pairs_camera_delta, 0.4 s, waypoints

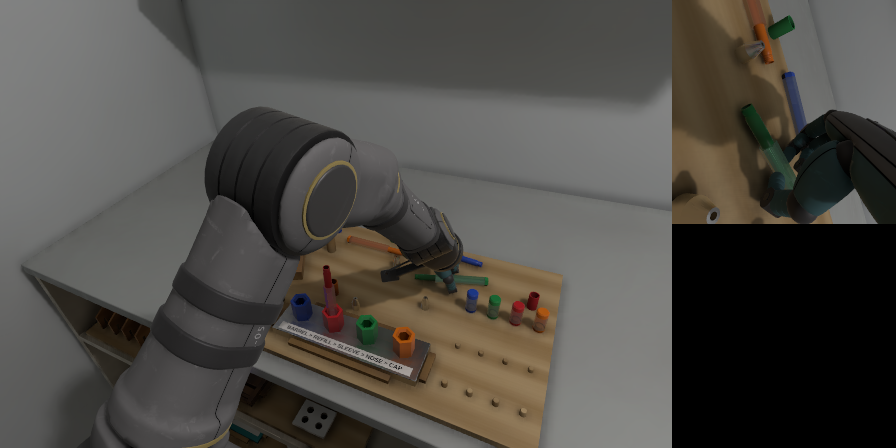R 207 101 748, 42 77 48, 20 -59 78, 5, tips 14 26 91, 15 52 92, 5 36 62. Base. Camera 1354, -9 -80 -59

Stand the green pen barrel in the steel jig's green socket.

position x=+0 y=-3 z=-3 grip=-4 thumb thumb_x=+1 thumb_y=+2 thumb_z=-2 index index_x=+1 index_y=-4 index_z=-3 middle middle_x=+0 middle_y=+0 middle_z=-3 | base forward=+0 left=+0 turn_left=+0.0
